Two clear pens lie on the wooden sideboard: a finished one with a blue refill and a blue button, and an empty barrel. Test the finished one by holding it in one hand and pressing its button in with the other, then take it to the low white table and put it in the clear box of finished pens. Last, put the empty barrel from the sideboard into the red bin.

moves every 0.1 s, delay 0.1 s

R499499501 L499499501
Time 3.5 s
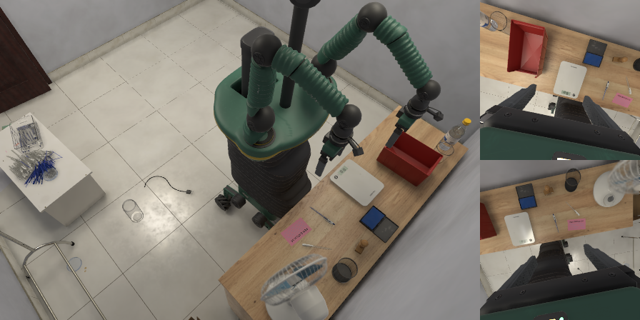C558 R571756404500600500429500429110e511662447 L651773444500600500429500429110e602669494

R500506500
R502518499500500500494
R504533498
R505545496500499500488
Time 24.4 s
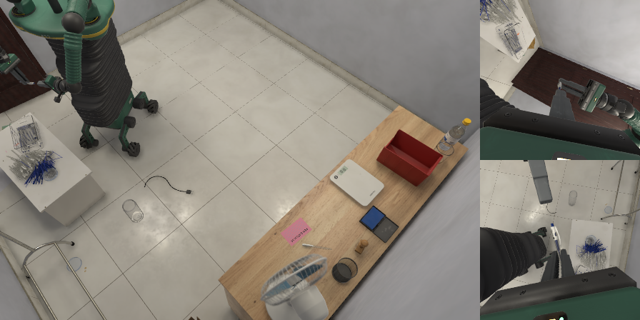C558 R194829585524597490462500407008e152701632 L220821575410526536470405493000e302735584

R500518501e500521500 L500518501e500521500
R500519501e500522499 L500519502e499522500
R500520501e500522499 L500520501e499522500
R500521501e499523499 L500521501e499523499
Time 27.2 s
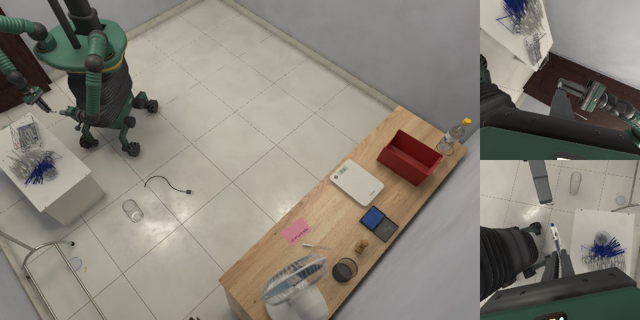C558 R194889585524597490462500407008e152761633 L220880575410526536470405493000e302795584

hold
hold
hold
R490504501500502500500 L510493497501497498500
R479509501501504501500 L522487493503494495510
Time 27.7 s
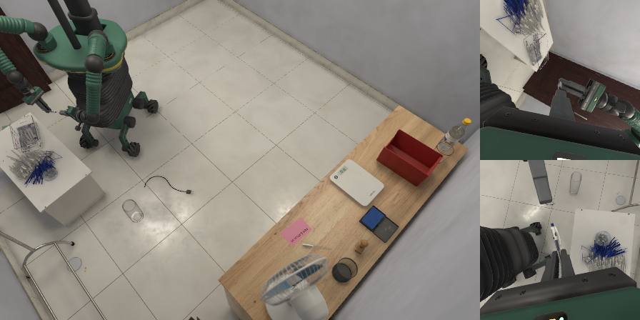C558 R194889585524597490462500407008e152761633 L220880575410526536469405493000e302795584

R467514502501506502500 L534480490506490493508
R460518502502507503500 L541477488507487491511
R457520503502509503500 L542476487508486490500
R456520503502510503500 L540477487508486490504
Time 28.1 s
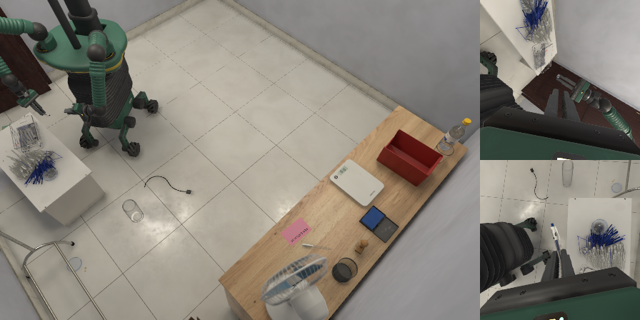C558 R180896585521597491454501411008e147765633 L235872569409535523461410479011e308782590

R456520504502510503500 L538479487508486490500
R456520504503511504500 L537480488508486490505
R456519505503511504500 L537480489508486490500
R456519506503511504500 L537480489508486490504
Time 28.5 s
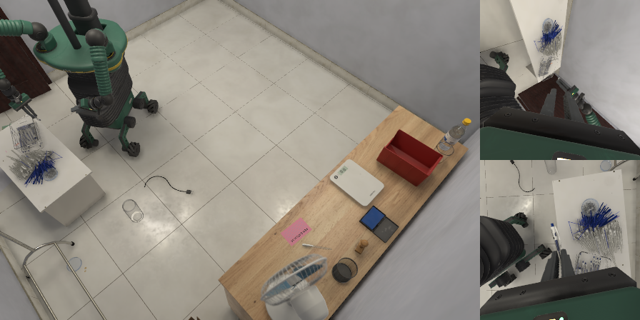C558 R158906588515599492439503421008e140772633 L254862563413548507454422457019e310765603

R457520507502511504500 L536481489508486490500
R457520507502511504500 L536481489508486490504
R457520507503511504500 L537481489508486490500
R457520508503511504500 L537480489507486490504
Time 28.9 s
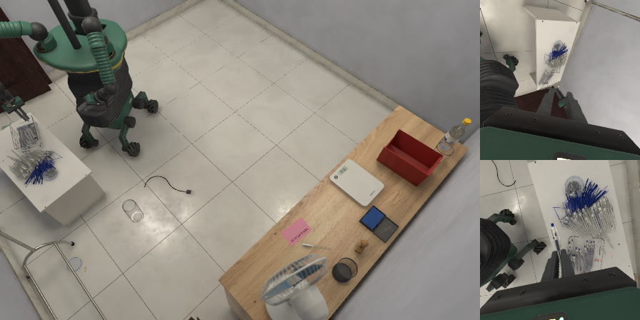C558 R140915591509599494427503432008e134779633 L269854558421561495454436439027e307755612

R457520508503511504500 L538480489507486490500
R458520509502511504500 L539479489508486490505
R458520510502510503500 L542479489508486489500
R459519510502509503500 L543478489508487490500
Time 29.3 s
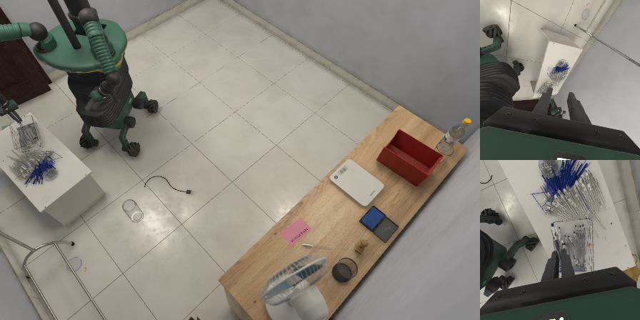C558 R124924594504600497418502443008e130786633 L284847553432572488459448425036e305751617

R464517510502508503500 L540479490507488491500
R470514508501506503500 L536481491505490492504
R478510506501504502500 L527486493504493495500
R486506504500503501500 L518490496503495497500
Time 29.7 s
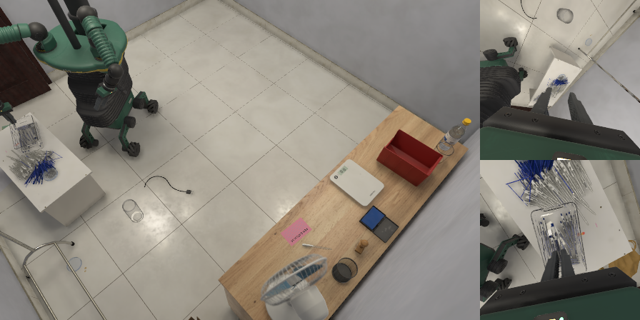C558 R109931598501600500412501452008e125795635 L300838548444581485466460415040e303748620

R493502502 L509495498
hold
hold
hold
hold
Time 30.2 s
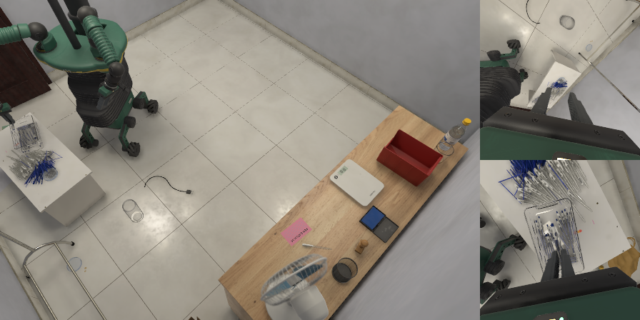C558 R107932599500600500411500454008e124797636 L304837547446583485468463413040e304749619

R503510501
R505524501
R506538501501499501500
R506547501
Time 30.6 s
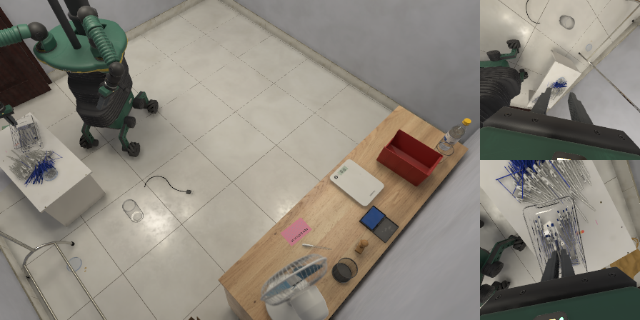C558 R108940599501600500411501454008e124801635 L303837547446582485468463413040e304749619

R505551500
R503550501
R501545501
R500538501
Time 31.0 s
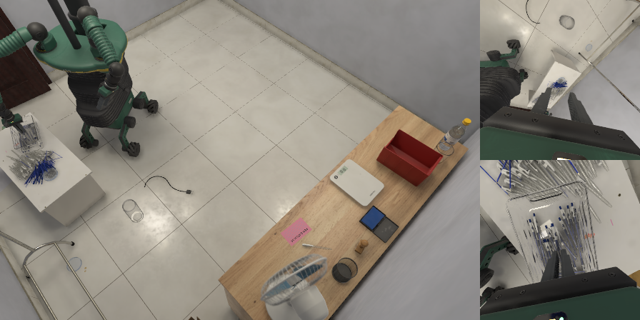C558 R110964599500600501412501453008e126826631 L303837547446583485468463413040e304749619

R500528500
R500519500
R500512500
R500507500
